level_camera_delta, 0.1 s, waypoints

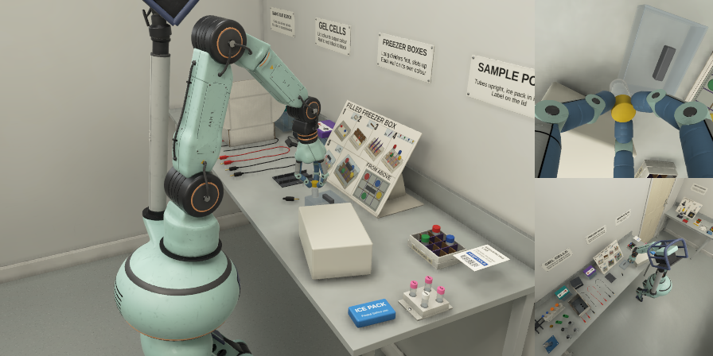R 121 671 1371, 14 98 10, 97 -16 21, 18, tips 0 -18 147, 14 8 147, -14 8 146. Base. Camera 813, -2 43 90, 100 4 0

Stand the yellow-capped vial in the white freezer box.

R547482490499501500486t500511495i488492493m512493493 B500500500
